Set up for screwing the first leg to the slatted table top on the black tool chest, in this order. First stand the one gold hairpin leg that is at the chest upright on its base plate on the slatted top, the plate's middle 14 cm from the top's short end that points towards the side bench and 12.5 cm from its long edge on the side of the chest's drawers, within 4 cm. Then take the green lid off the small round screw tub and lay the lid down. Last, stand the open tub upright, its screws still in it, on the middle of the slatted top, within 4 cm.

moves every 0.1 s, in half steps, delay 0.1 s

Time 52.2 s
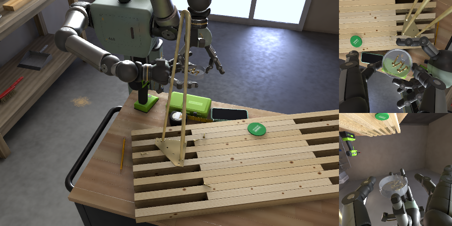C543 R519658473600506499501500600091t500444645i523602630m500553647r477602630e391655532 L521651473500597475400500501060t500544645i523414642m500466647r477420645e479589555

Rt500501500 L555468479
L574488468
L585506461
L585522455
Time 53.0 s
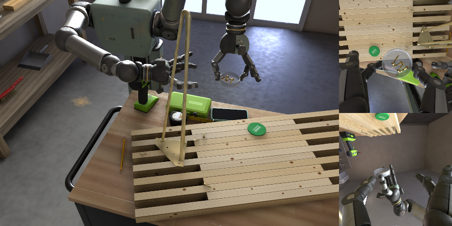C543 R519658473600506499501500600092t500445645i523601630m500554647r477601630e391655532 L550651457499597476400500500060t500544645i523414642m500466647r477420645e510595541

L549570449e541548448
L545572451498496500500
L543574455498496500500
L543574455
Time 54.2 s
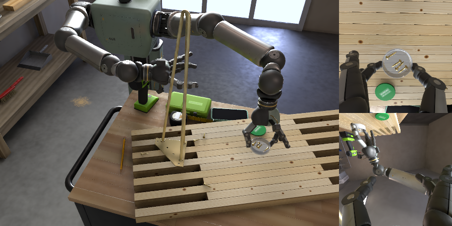C543 R519658473600506499501500600092t500445645i523601630m500554647r477601630e391655532 L577702429501597477400499494060t500544645i523414642m500466647r477420645e536633516

L496530504
L498518506
hold
hold
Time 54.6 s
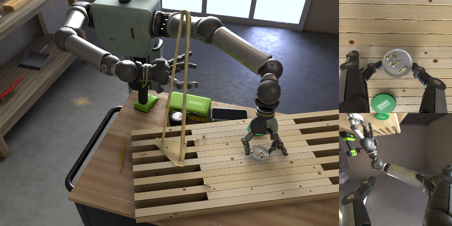C543 R519658473600506499501500600092t500445645i523601630m500554647r477601630e390655532 L577710428501597476400500494060t500544645i523414642m500466647r477420645e535636514

hold
Lt500488499m500520496
Lt500497500m500506499
Lt500501500m500499500
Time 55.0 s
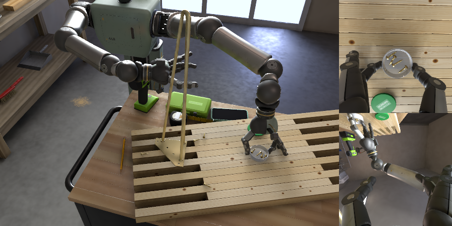C543 R519658473600506499501500600092t500445645i523601630m500554647r477601630e391655532 L577710428501597476400500494060t500544645i523414642m500466647r477420645e535636514

hold
Lt500501500m500499500
hold
L498500504t500503500m500497500
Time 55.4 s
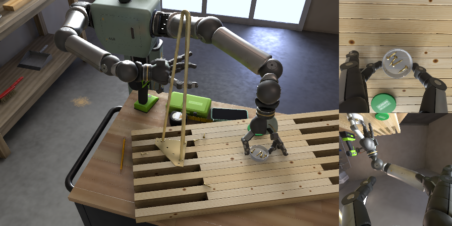C543 R519658473600506499501500600092t500445645i523601630m500554647r477601630e391655532 L577710428501597476400500494064t500546645i523414642m500464647r477420645e535636514

Lt500507500i500494496m500490500r500492495
Lt500508500i500491494m500486500r500489494
Lt500504500i500491494m500486500r500479486
Lt500501500i500492494m500489500r500486490
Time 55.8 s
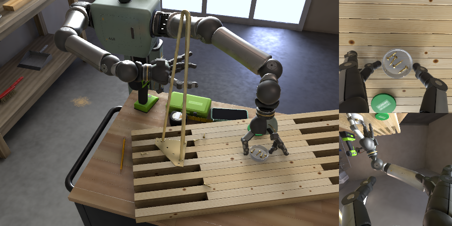C543 R519658473600506499501500600092t500445645i523601630m500554647r477601630e391655532 L577710428501597476400500494075t500551645i523410639m500457647r477414641e535636514

Lt500498500i500495496m500493499r500491493
L498496506t500501500i500496496m500492499r500495496
L498482506t500505500i500496497m500490499
L496462504t500505500m500495500
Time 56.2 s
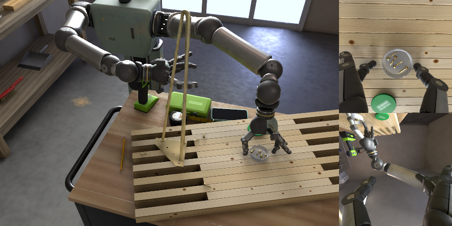C543 R519658473600506499501500600092t500445645i523601630m500554647r477601630e391655532 L577710429501597476400500494087t500551645i523403634m500447646r477399631e535636514

L496442506t500503500i500497497m500501501
L493432512i500496496m500505501
L487428521
L480432529i500496496e481454517
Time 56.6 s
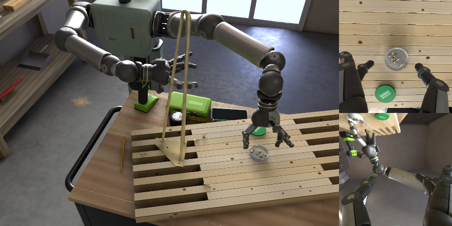C543 R519658473600506499501500600092t500445645i523601630m500554647r477601630e391655532 L577700429501597476400500494094t500555645i523403634m500443647r477398630e536632517

L480442531r500499499e477454517
L482452529
L487466523
L491476517
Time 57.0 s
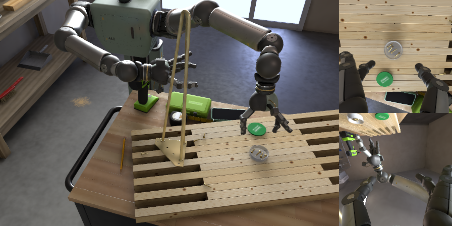C543 R519658473600506499501500600092t500445645i523601630m500554647r477601630e391655532 L574687435501597476400500494092t500555645i523403634m500446647r477398630e531621521

L495488510
hold
hold
hold
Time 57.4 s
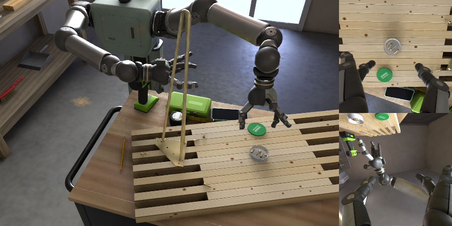C543 R519658473600506499501500600092t500445645i523601630m500554647r477601630e391655532 L573684436501597476400500494092t500555645i523404634m500446647r477399630e530618522

hold
L496496506
L494496506
hold
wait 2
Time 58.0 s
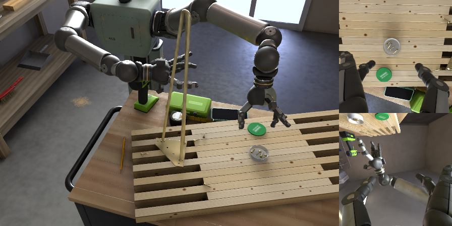C543 R519658473600506499501500600092t500445645i523601630m500554647r477601630e391655532 L572684436501597476400500494092t500555645i523404634m500446647r477399630e529618522

hold
hold
L498498504
hold
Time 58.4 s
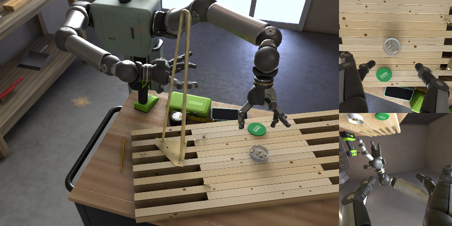C543 R519658473600506499501500600092t500445645i523601630m500554647r477601630e391655532 L572684436501597476400500494092t500555645i523404634m500446647r477399630e529618522

hold
hold
L498498504
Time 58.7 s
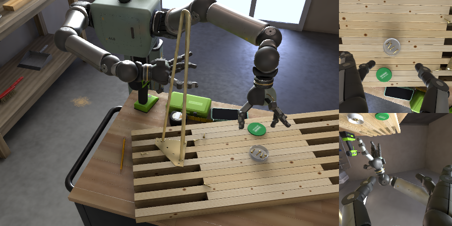C543 R519658473600506499501500600092t500445645i523601630m500554647r477601630e391655532 L572684436501597476400500494092t500555645i523404634m500446647r477399630e529618522

done
